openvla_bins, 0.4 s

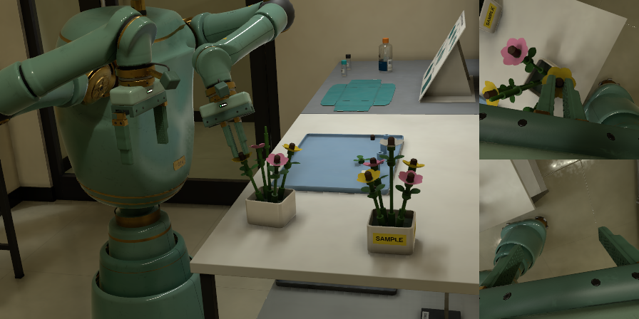R -173 -23 1246, 8 94 33, -42 33 -85, 110. L 1 -19 1513, 31 95 -3, -93 31 19, 12. Base. Camera 1457, -8 -94 -33

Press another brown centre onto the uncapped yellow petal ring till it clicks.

128 128 128 128 128 128 255 129 128 128 128 126 128 63 128 128 128
